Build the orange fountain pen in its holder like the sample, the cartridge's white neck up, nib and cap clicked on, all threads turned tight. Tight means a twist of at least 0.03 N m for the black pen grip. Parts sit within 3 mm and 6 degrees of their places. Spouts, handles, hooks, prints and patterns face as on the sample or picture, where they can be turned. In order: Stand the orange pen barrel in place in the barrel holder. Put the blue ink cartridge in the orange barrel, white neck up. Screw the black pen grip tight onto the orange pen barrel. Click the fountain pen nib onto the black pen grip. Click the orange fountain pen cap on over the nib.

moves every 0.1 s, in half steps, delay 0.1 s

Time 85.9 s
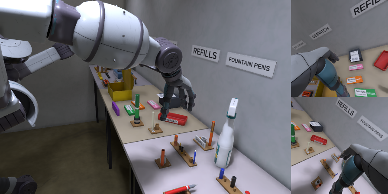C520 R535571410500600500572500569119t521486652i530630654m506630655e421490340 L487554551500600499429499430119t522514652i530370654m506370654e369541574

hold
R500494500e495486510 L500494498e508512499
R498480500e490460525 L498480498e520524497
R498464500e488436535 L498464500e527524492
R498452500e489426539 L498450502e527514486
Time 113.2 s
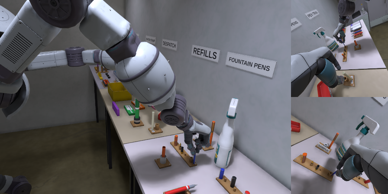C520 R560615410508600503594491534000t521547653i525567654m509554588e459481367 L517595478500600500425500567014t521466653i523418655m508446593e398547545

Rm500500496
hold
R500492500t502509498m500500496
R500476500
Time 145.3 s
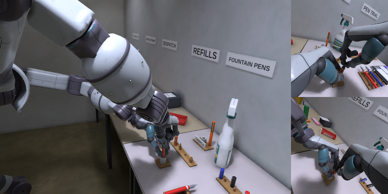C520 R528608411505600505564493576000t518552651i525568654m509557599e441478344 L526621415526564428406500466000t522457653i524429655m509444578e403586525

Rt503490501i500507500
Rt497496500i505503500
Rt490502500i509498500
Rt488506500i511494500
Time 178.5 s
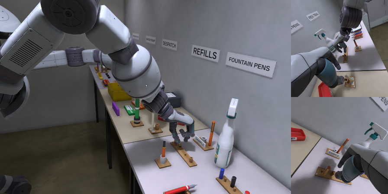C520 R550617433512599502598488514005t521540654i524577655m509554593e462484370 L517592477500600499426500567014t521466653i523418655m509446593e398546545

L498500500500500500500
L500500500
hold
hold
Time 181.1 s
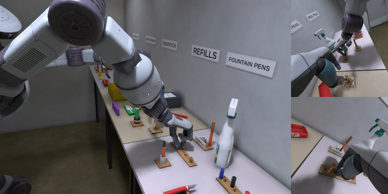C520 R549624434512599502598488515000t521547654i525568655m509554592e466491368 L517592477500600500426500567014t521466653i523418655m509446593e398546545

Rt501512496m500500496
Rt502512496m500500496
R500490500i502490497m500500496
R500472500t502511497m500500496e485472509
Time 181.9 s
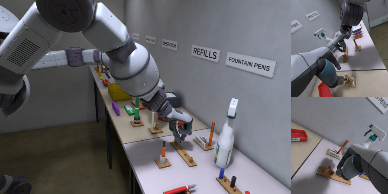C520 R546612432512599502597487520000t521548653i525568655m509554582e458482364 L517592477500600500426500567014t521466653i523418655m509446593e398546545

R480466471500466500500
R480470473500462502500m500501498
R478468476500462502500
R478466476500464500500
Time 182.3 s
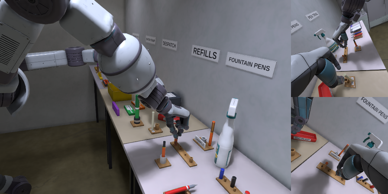C520 R542605426511599506588488545000t521548653i525568655m509555579e449477356 L517592477500600500426500567014t521466653i523418655m509446593e398546545

R478468474500464500500
R478468472500462502500
R478472472500462502500
R476476472500464502500e476494474
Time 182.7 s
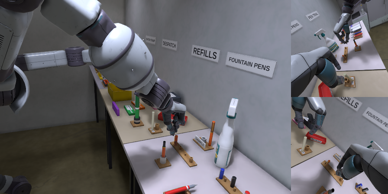C520 R536598421510599508572487568000t521548653i525568655m509555579e442473352 L517592477500600500426500567014t521466653i523418655m509446593e398546545

R474486468500464502500e480504467
R470496464500462502500e486510469
R470502466502466500500e490512471
R474504468502476500500e490508475
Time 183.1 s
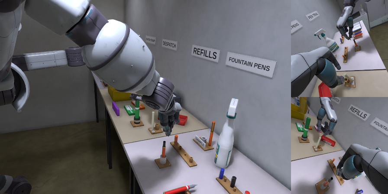C520 R530596414507599511552487585000t521548653i525568655m509555579e438475344 L517592477500600500426500567014t521466653i523418655m509446593e398546545

R482504477500486502500e491504483
R491504489
hold
hold
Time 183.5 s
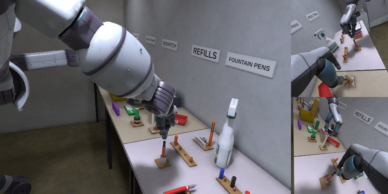C520 R527596411506599512546487588000t521548653i525568655m509555579e437476341 L517592477500600500426500567014t521466653i523418655m509446593e398546545

hold
hold
hold
R500504500500498500500
R502508502502494500500
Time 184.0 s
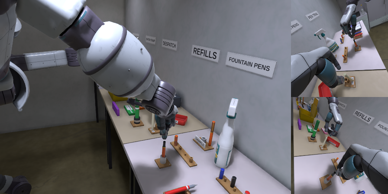C520 R527597411506599511546487588000t521548653i525568655m509555579e437476342 L517592477500600500426500567014t521466653i523418655m509446593e398546545

R502510502502492500500
R502510502502492502500
R502510502
R502510502500498500500
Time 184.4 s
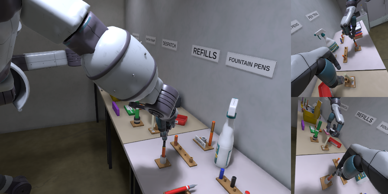C520 R527599411504599513542487590000t521548653i525568655m509555579e439479341 L517592477500600500426500567014t521466653i523418655m509446593e398546545

R500510500
R500510500t503511496m500501499
R500510500
R500510500
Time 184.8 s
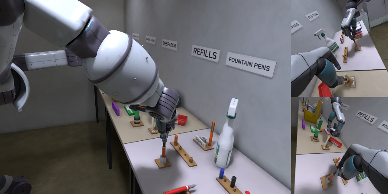C520 R527601411504599513541487590000t521548653i525568655m509556578e440480340 L517592477500600500426500567014t521466653i523418655m509446593e398546545

R500510500
R500508500
R500504500
hold
R500504500
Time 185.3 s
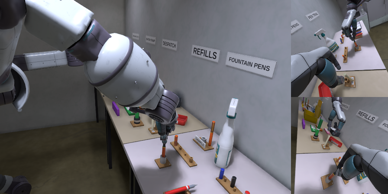C520 R527602411504599513541487590000t521548653i525568655m509556578e441481340 L517592477500600500426500567014t521466653i523418655m509446593e398546545

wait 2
R500506500
R500510500
R500514500
R500518500
R500520498
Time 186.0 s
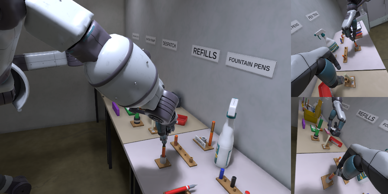C520 R527603412504599513541486590000t521549653i524569655m509556578e441482339 L517592477500600500426500567014t521466653i523418655m509446593e398546545

R500524498
Rt501510497i502489496
hold
hold
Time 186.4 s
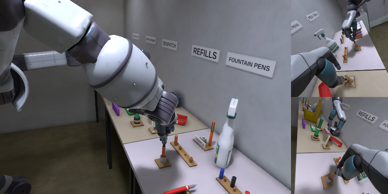C520 R527603411505599513541486590000t521550652i524569655m509556578e441482339 L517592477500600500426500567014t521466653i523418655m509446593e398546545

R502516500
R502508500
R502502500
R500498500
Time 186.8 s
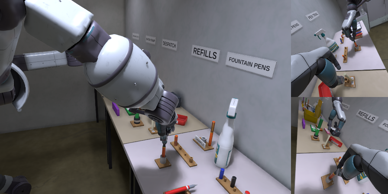C520 R527603411504599513541486590000t521549653i525569655m509556578e441481340 L517592477500600500426500567014t521466653i523418655m509446593e398546545

R500498500
hold
hold
hold
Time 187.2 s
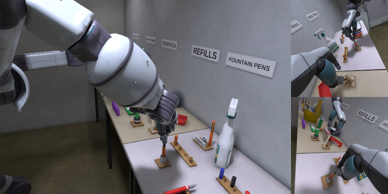C520 R527603411504599513541487590000t521549653i525569655m509556578e441481340 L517592477500600500426500567014t521466653i523418655m509446593e398546545

Rt501505499i501495499
Rt500501500i500499500
Rt500499500i500501500
R500500500
Rt500499499i500501499
hold
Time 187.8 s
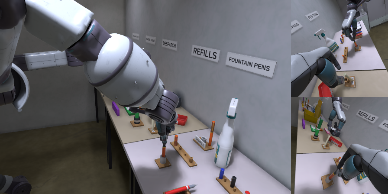C520 R527603411504599513541487590000t520547653i525571655m509556578e441481340 L517592477500600500426500567014t521466653i523418655m509446593e398546545

Rt500495500i499505500m500500501
Rt501489500i499509500m500500502
Ri499509500m500498509
Rt501493500m500499506
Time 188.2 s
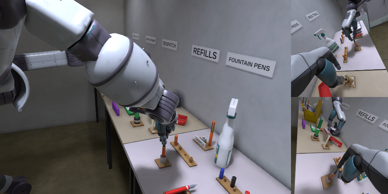C520 R527603411504599513541487590008t521538653i524578655m509555582e441481340 L517592477500600500426500567014t521466653i523418655m509446593e398546545

Rm500499508
Rm500500506
Rm500500506
hold
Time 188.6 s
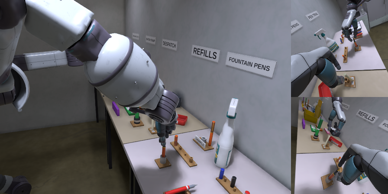C520 R527603411504599513541487590012t521535653i523581655m509554591e441481340 L517592477500600500426500567014t521466653i523418655m509446593e398546545

R500490500m500500502
R500474500
R502454502
R504438506
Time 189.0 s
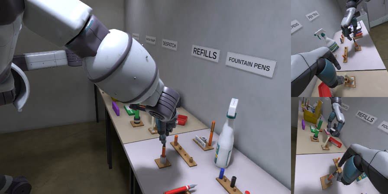C520 R528597412504599513541487590012t521535653i523581655m509554593e439477341 L517592477500600500426500567014t521466653i523418655m509446593e398546545

R516446527
R534476558498504502500
R553506580496506502500
R558522588494506502500
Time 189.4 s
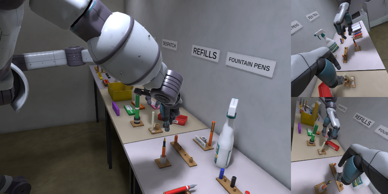C520 R534590422504599511543488589012t521535653i523581655m509554593e443473353 L517592477500600500426500567014t521466653i523418655m509446593e398546545

R553534582494506502500
R543552571496508500500
R533566552496508500500
R522574534
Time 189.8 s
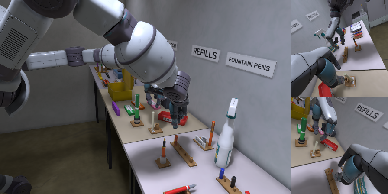C520 R544601437502600506548494588012t521535653i523581655m509554593e456478368 L517592477500600500426500567014t521466653i523418655m509446593e398546545

R516566523500504498500
R511554515
R505534508
R502514502
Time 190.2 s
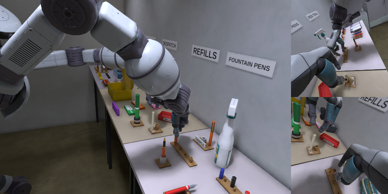C520 R547613441503600506549494587012t521535653i523581655m509554593e463486369 L517592477500600500426500567014t521466653i523418655m509446593e398546545

hold
hold
hold
hold
R496510504
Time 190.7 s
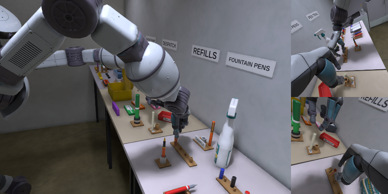C520 R547613441503600506549493587012t521535653i523581655m509554593e463486368 L517592477500600500426500567014t521466653i523418655m509446593e398546545

R492518505
R492526505
R496528504
R498526500
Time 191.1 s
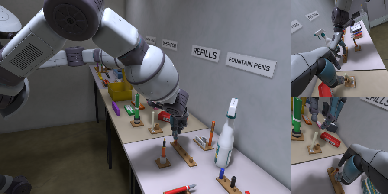C520 R545617442503600506549493587012t521535653i523581655m509554593e465490367 L517592477500600500426500567014t521466653i523418655m509446593e398546545

R500518500
R498508500
R498502500
hold
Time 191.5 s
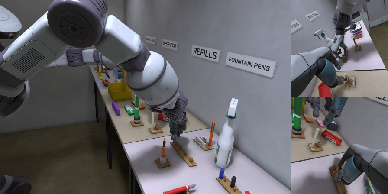C520 R545620442503600506549493587012t521535653i523581655m509554593e466491367 L517592477500600500426500567014t521466653i523418655m509446593e398546545

hold
Ri500499500
Rt500503500i500496500
hold
Ri500496500
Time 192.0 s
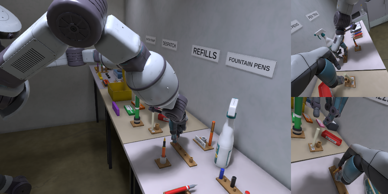C520 R545620442503600506549493587008t521537653i523578655m509554593e466491367 L517592477500600500426500567014t521466653i523418655m509446593e398546545

Rt500503500i500496500
Ri501496500
Rt500503500i501496500
Rt500503500i501496500
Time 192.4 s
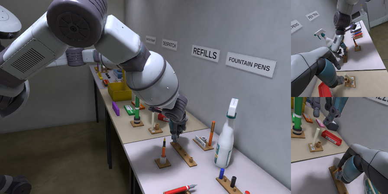C520 R545620442503600506549493587003t522540653i524573655m509554593e466491367 L517592477500600500426500567014t521466653i523418655m509446593e398546545

Ri500496500
Rt500500499i500499499
Rt500504499i500496498m500500498
Rt501508498i501493497m500499496
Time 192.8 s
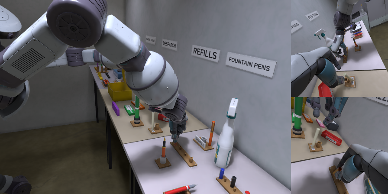C520 R545620442503600506549493587002t521541652i524572654m509554592e466491367 L517592477500600500426500567014t521466653i523418655m509446593e398546545

hold
Ri501493498m500500496
Rm500500496
Rm500500496
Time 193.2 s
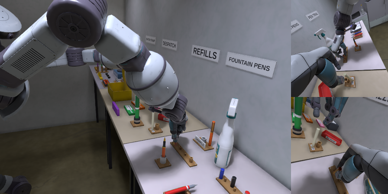C520 R545620442503600506549493587000t521542653i524571654m509554587e466491367 L517592477500600500426500567014t521466653i523418655m509446593e398546545

Rt501507498m500500496
R500498500
R500484500i501493498m500500496
R500466498
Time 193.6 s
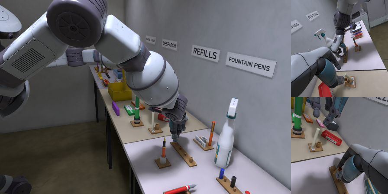C520 R545619442503600506549493587000t521542652i524571654m509554582e466490367 L517592477500600500426500567014t521466653i523418655m509446593e398546545

R495446492498500500500
R487436481498498500500m500501498
R484442475500488500500
R484458471500474502500
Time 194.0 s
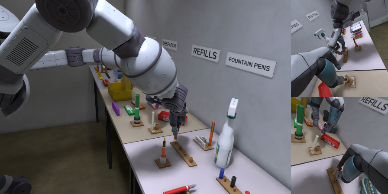C520 R543607439504600506546493588001t521542652i524571654m509555579e459482366 L517592477500600500426500567014t521466653i523418655m509446593e398546545

R488468471500466502500m500501499
R490470475500466500500
R490470475500466500500
R486466475500464502500
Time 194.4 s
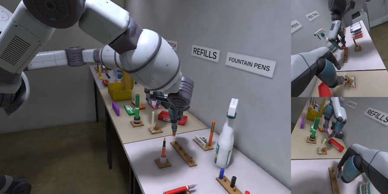C520 R540600433502600507523493597001t521542652i524571654m509556579e456481362 L517592477500600500426500567014t521466653i523418655m509446593e398546545

R486468473500464502500
R488468473500464502500
R488470475500464502500
R488470475500464500500
